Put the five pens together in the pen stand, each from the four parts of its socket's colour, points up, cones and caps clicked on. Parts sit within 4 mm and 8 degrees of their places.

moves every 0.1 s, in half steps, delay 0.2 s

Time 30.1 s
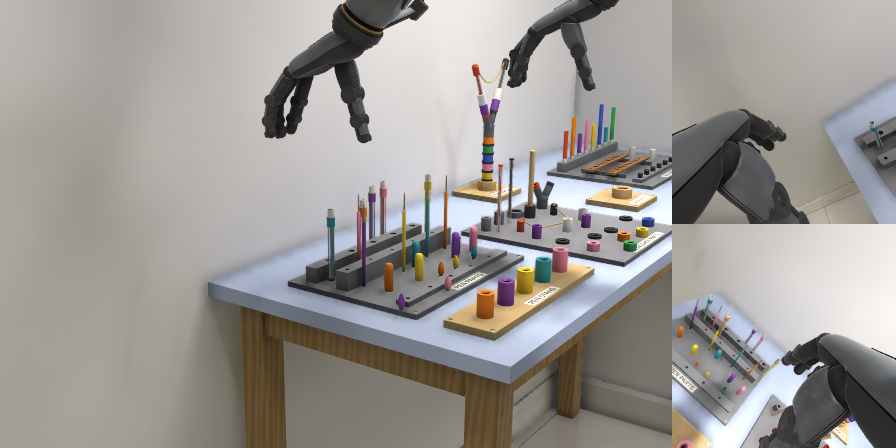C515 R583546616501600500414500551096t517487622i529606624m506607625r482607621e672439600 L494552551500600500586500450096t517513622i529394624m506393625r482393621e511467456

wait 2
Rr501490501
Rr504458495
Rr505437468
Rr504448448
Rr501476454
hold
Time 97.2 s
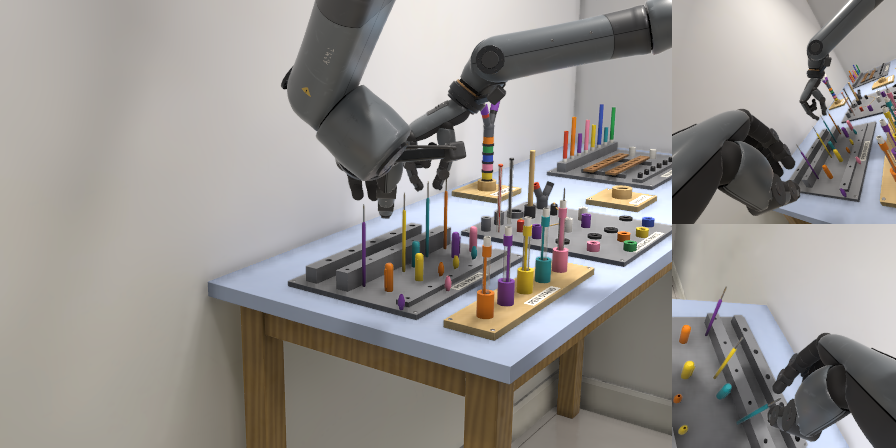C515 R536588622500600500400500507005t517531624i525562625m506544575r487540566e637514587 L512568524510586550508550414014t517468624i525438624m506438625r486437621e518479417

Rt500503500i500497500
Rt500505500i499494500
R500500500498500501500t500505500
Rt500505500i499494500
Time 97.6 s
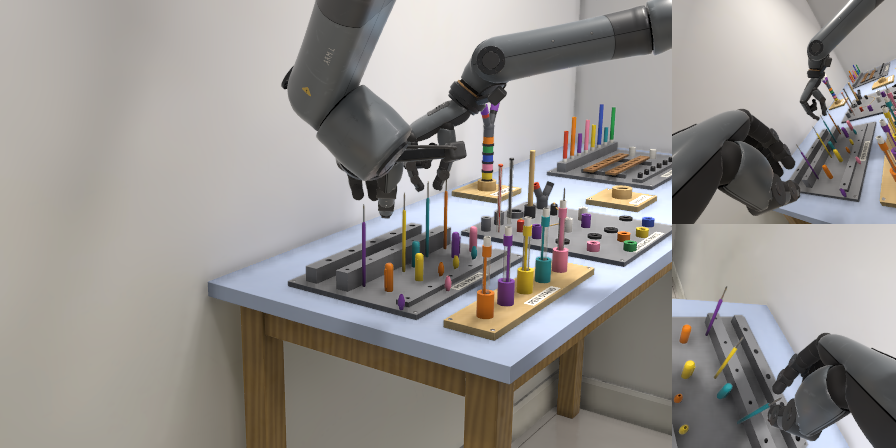C515 R536588622500600500400500507002t517533624i525559625m506544575r487540566e638514587 L512568524510586550508550414014t517468624i525438624m506438625r486437621e518479417

Rt500505500i499494500
Rt500505500
Rt500502500
Rt501502499i500496498m500500499r500500499
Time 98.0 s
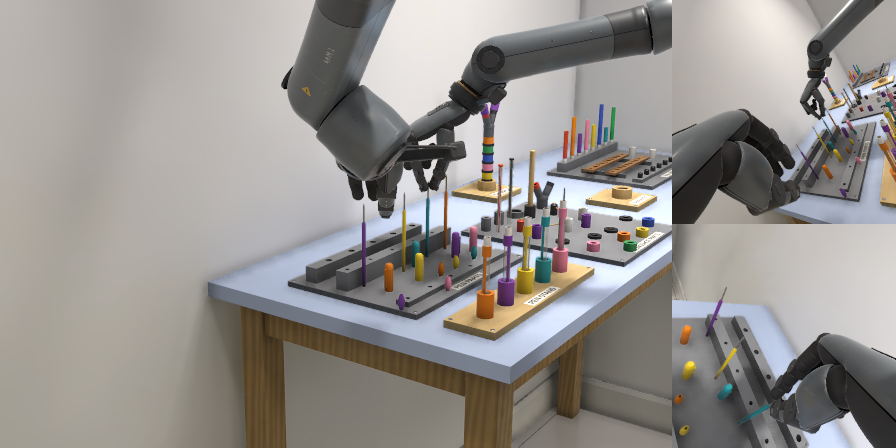C515 R536588622500600499400500507000t517538624i524553626m506544575r487540566e637514587 L512568524510586550508550414014t517468624i525438624m506438625r486437621e518479417

Rm500500498r500500498
Rt501505499i500495499m500500497
Rr500500498
R500494500
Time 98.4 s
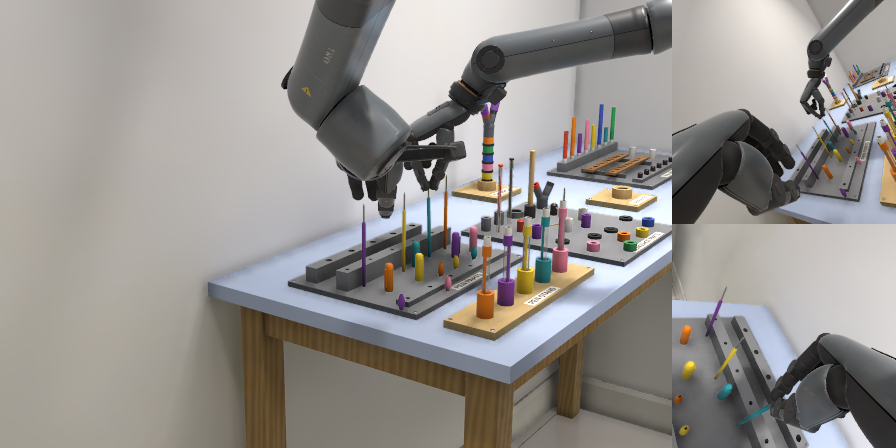C515 R536588622500600499400500507000t517539624i524552625m506544573r487540565e637514587 L512568524510586550508550414014t517468624i525438624m506438625r486437621e518479417

R500474500
R502452499
R505442496500498500500
R513440489500494500500
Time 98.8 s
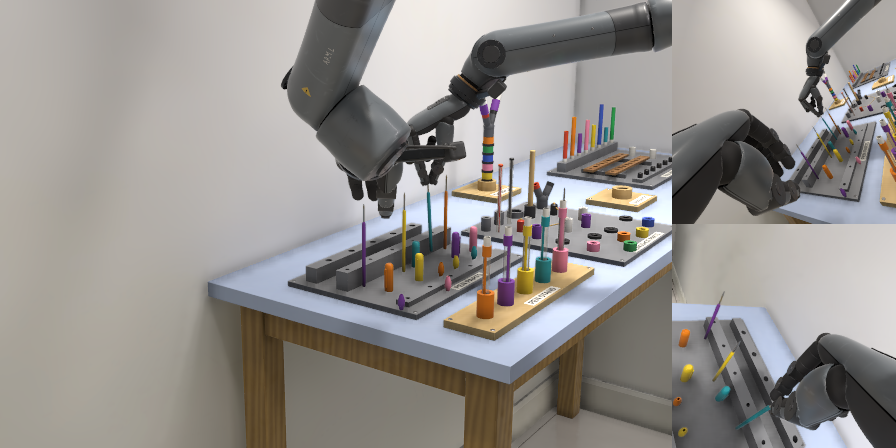C515 R536583622500600500400500507000t516539624i524552625m506544572r487540564e640513588 L512568524510586550508550414014t517468624i525438624m506438625r486437621e518479417

R534438475498488501500
R554444458498482501500
R567450447499478503500e580480502
R574458441497476503500e583476497
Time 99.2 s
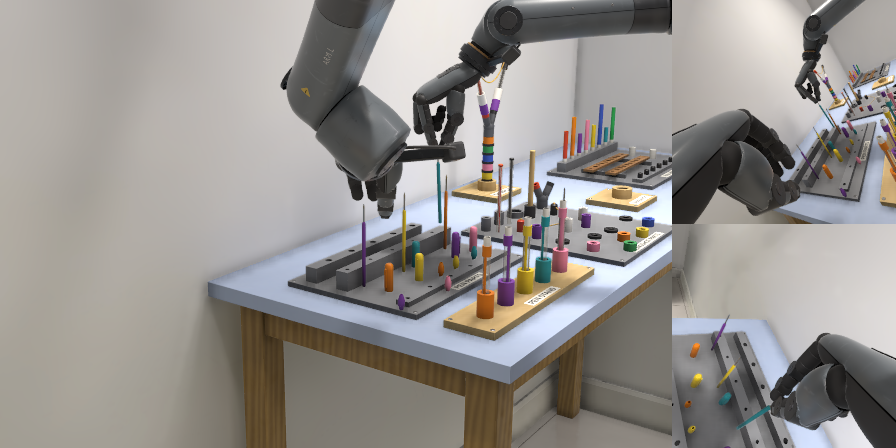C515 R543570617500600499400500499000t516539624i524552625m506544572r487540564e651509591 L512568524510586550508550414014t517468624i525438624m506438625r486437621e518479417

R577464438496476501500e582470495
R578468435496476501500
R577470438496476501500
R574472441496476501500
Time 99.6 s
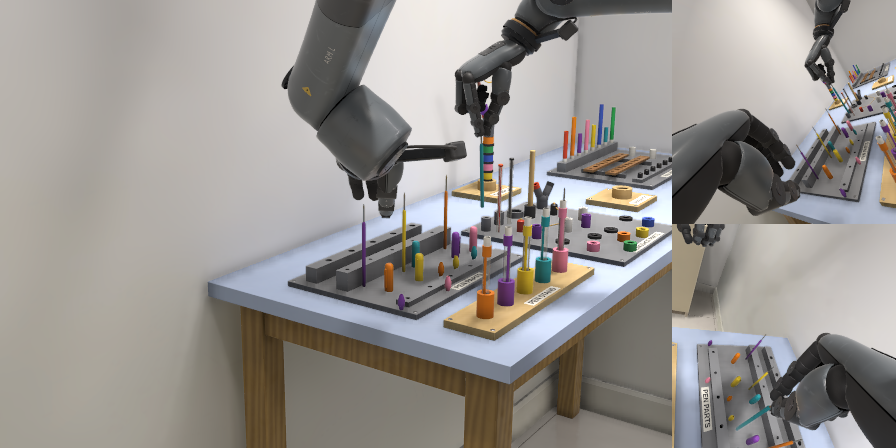C515 R559561603498600498402497481000t516540624i524552625m506544572r487540564e669503589 L512568524510586550508550414014t517468624i525438624m506438625r486437621e518479417

R567478445496480501500
R555484455496484501500
R540492468498486501500
R527498479498490501500
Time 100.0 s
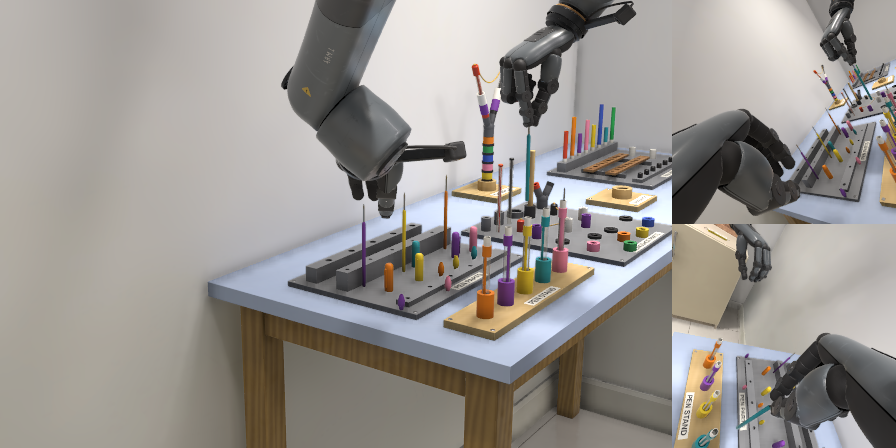C515 R573556591497600496406495467000t516540624i524552625m506544572r487540564e683494587 L512568523510586550508550414014t517468624i525438624m506438625r486437621e518479417

R512502492
hold
hold
hold
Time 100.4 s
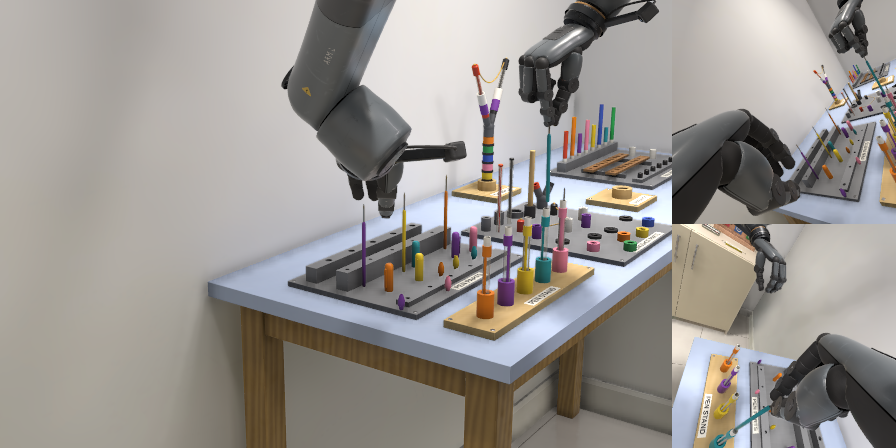C515 R577556589496600495407495463000t516540624i524552625m506544572r487540564e686492586 L512568524510586550508550414014t517468624i525438624m506438625r486437621e518479417

R499502498
R500504500
R500506500502500499500
R500506500
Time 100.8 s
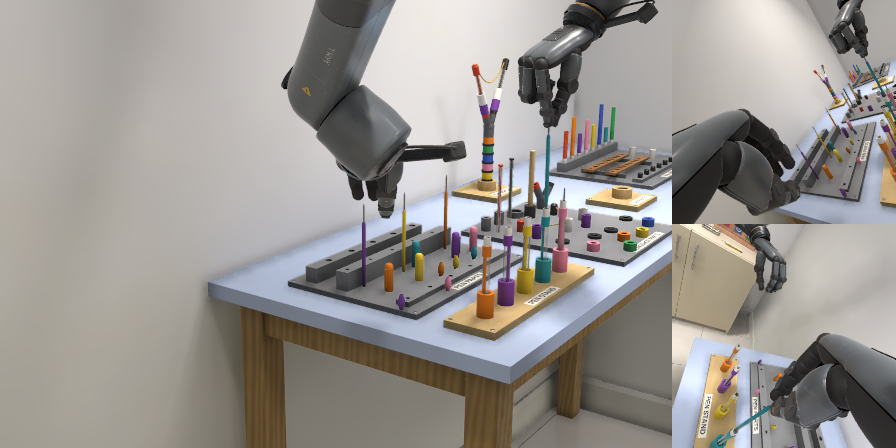C515 R577556589496600495407495463000t516540624i524552625m506544572r487540564e685492586 L512568523510586550508550414014t517468624i525438624m506438625r486437621e518479417

R500504500
hold
hold
hold
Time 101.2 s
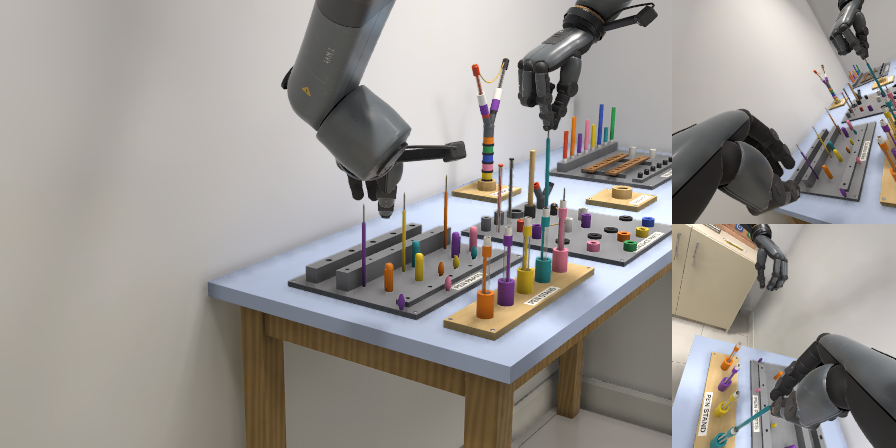C515 R577557589497600495407495463000t516540624i524552625m506544572r487540564e685493586 L512568523510586550508550414014t517468624i525438624m506438625r486437621e518479417

R500502500
R500506500
R500510500
R500510500
R502510499
R502510499
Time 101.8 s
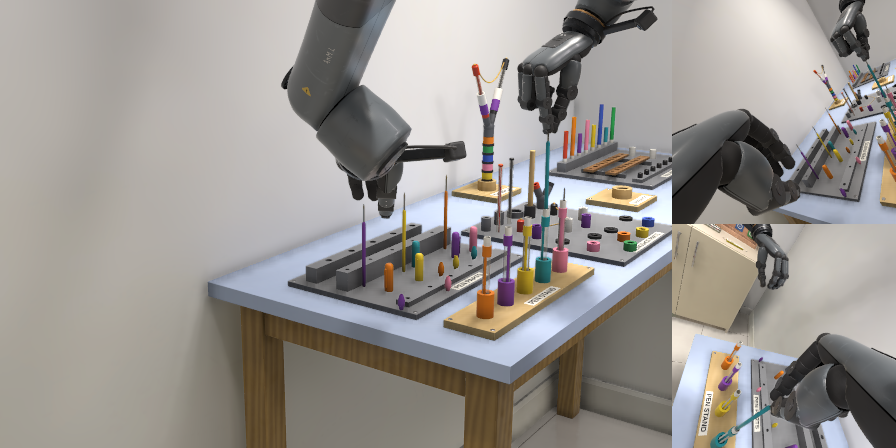C515 R577559589497600495407495463000t516540624i524552625m506544572r487540564e685493585 L512568524510586550508550414014t517468624i525438624m506438625r486437621e518479417

R500508500
hold
hold
hold
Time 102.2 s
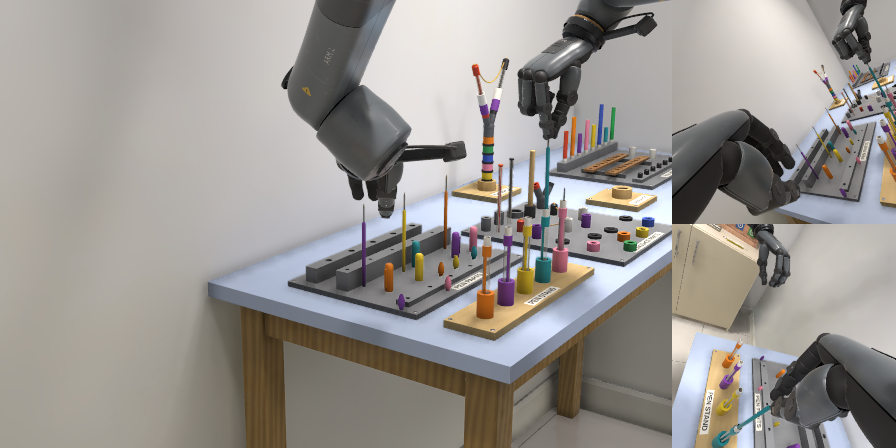C515 R577560589497600495407495463000t516540624i524552625m506544572r487540564e685494585 L512568524510586550508550414014t517468624i525438624m506438625r486437621e518479417

R502516499
R502532499
R500544500
R500546500
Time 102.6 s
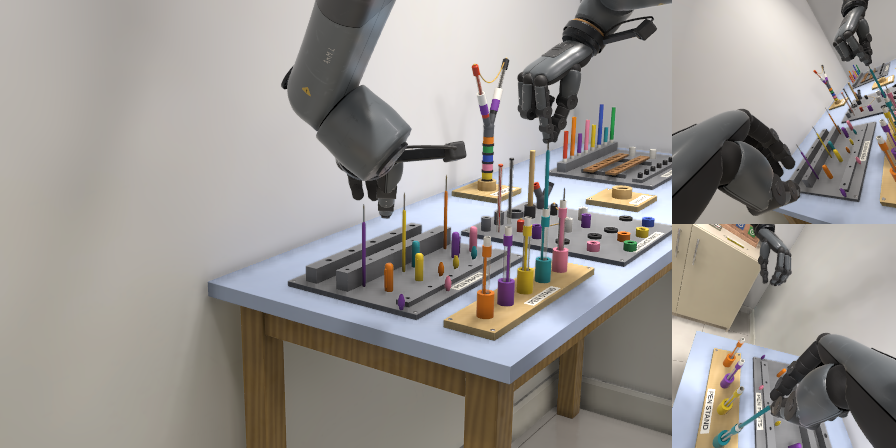C515 R577564589497600495407495463000t516540624i524552625m506544572r487540564e684495585 L512568523510586550508550414014t517468624i525438624m506438625r486437621e518479417

R500548500
R500550500
R500550500
R500548500
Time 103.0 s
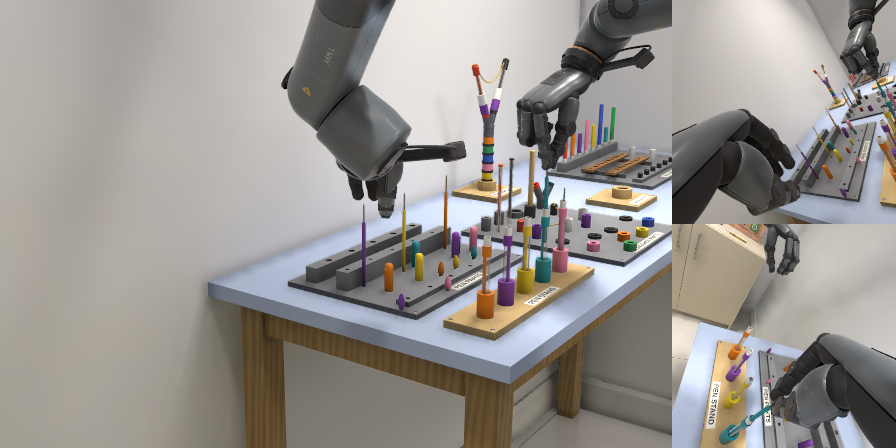C515 R577575589497600495407495462000t516540624i524552625m506544572r487540564e682500583 L512568524510586550508550414014t517468624i525438624m506438625r486437621e518479417

R500548500
R500544500
R502526499
R501508497
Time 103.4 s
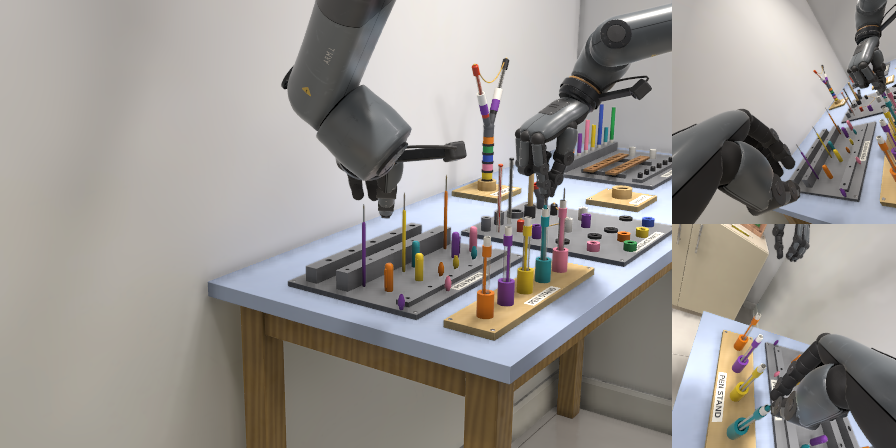C515 R577585589497600495407495462000t516540624i524552625m506544572r487540564e679504582 L512568524510586550508550414014t517468624i525438624m506438625r486437621e518479417

hold
R500500500
Rt501503499i500497499m500500499
Rt500501500i500499500m500500499
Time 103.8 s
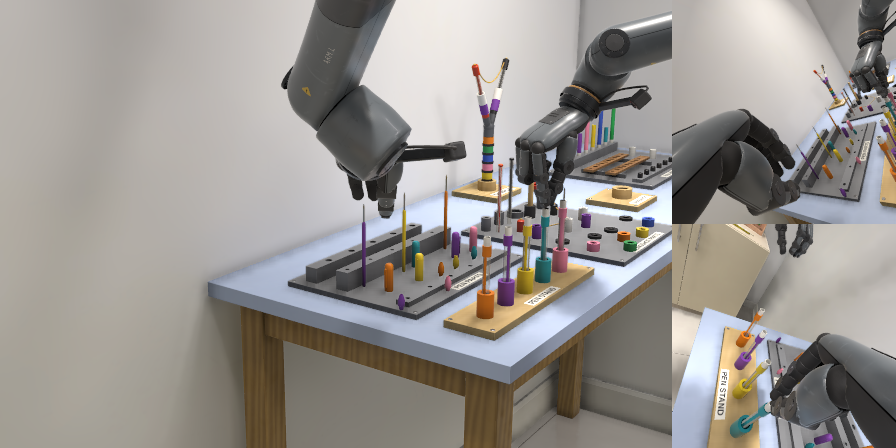C515 R577586588497600495407495462000t516540624i524552625m506544572r487540564e679504581 L512568523510586550508550414014t517468624i525438624m506438625r486437621e518479417

R501502502t500499500i500501500m500500501
R501500502t500499500i500501500m500500501
Rt500498500i500502500
Rt500497500i500503500
Rt501495500i501506500r500500501
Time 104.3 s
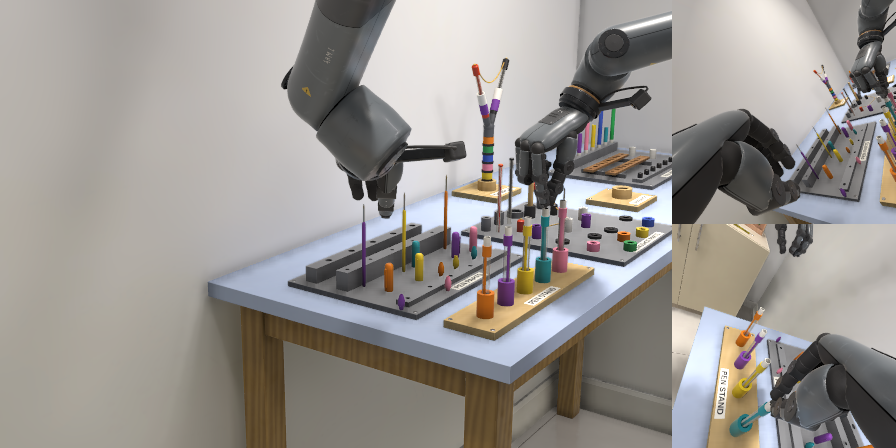C515 R577586589497600495407495462000t516538624i524553625m506544572r487540564e679504581 L512568523510586550508550414014t517468624i525438624m506438625r486437621e518479417

Rt501494500i501508500m500500502r500500502
Ri501506500
Rm500500502r500500502
R499498498
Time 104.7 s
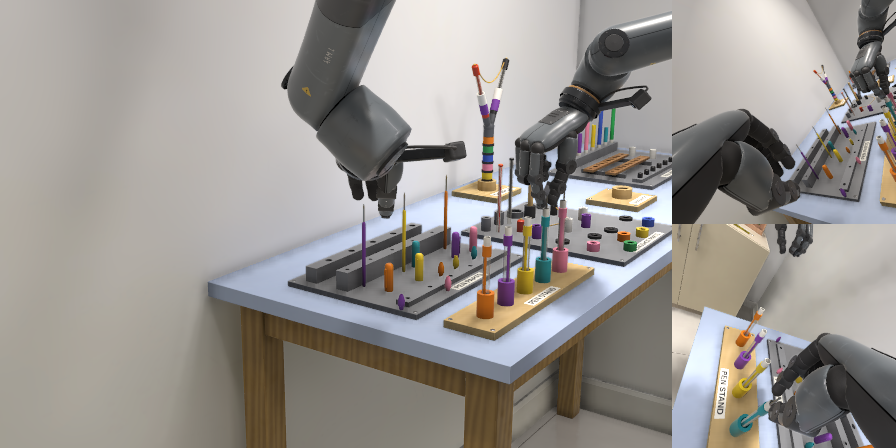C515 R577586589497600495407495462004t517532624i525561625m506544573r487540565e679504581 L512568524510586550508550414014t517468624i525438624m506438625r486437621e518479417

R499484498m500500501
R500468500
R490466503500502500500
R475474506500504500500
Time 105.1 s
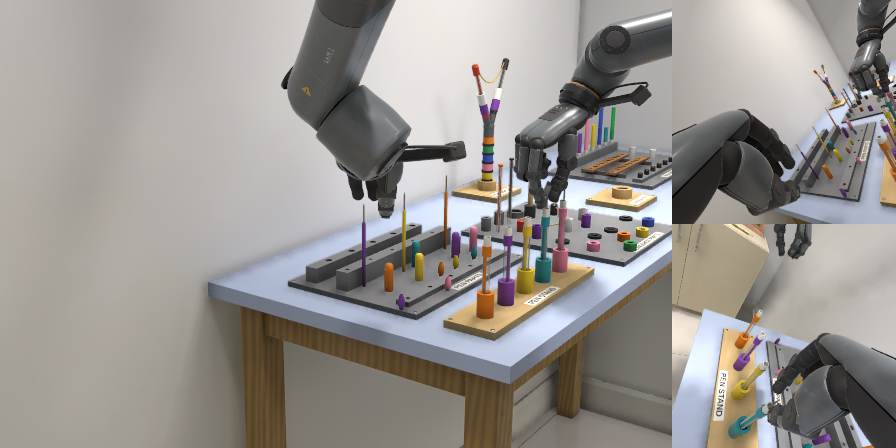C515 R577583589497600495407495463005t517531624i525562625m506544575r487540566e680503582 L512568524510586550508550414014t517468624i525438624m506438625r486437621e518479417

R450480514502508499500
R429486520501514497500
R413490523501518497500
R405492526501518497500
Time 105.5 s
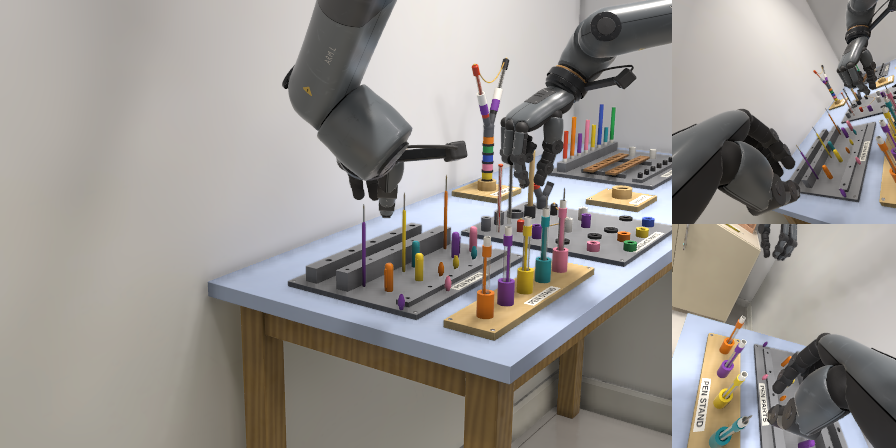C515 R567578591497600496405496469005t517531624i525562625m506544575r487540566e673506584 L513568524510586550508550414014t517468624i525438624m506438625r486437621e518479417

R401492525501518497500
R401492525504518499500e410534495
R403496525504518499500
R407500525502520499500
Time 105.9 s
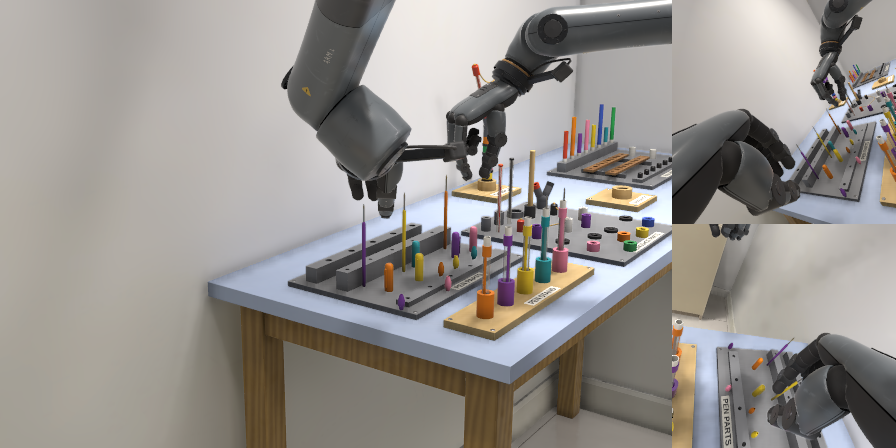C515 R546577597499600498402499482005t517531624i525562625m506544575r487540566e655514584 L512568524510586550508550414014t517468624i525438624m506438625r486437621e518479417

R419508522502518499500
R433514519504514499500
R456520512504508499500
R477522507503506501500
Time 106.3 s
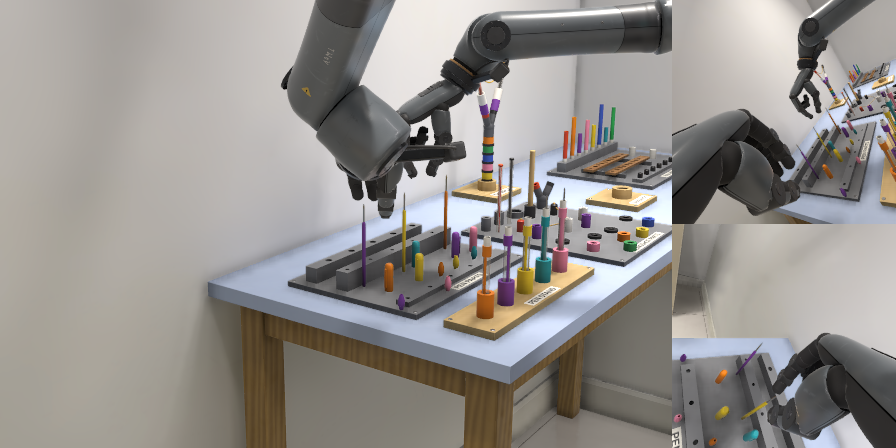C515 R528578602501600499400501494005t517531624i525562625m506544575r487540566e636517583 L512568523510586550508550414014t517468624i525438624m506438625r486437621e518479417

R492516502
hold
hold
hold
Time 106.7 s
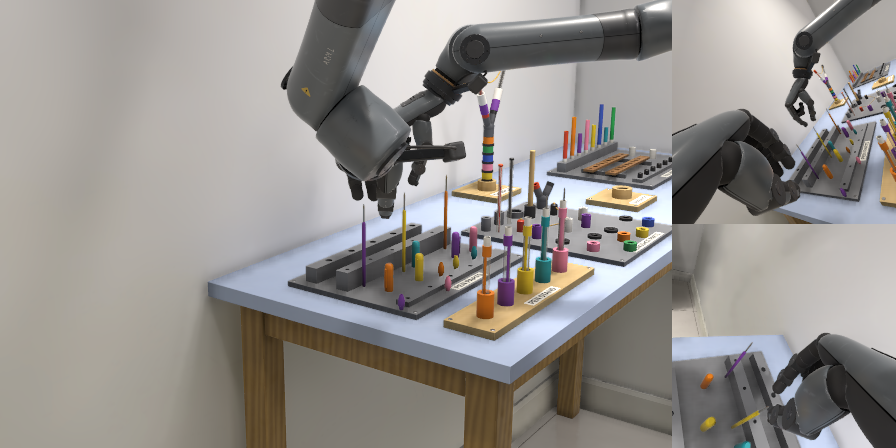C515 R525582603500600500400500497005t517531624i525562625m506544575r487540566e632517582 L512568523510586550508550414014t517468624i525438624m506438625r486437621e518479417

R501514502
R501526502
R500530500
R502526499
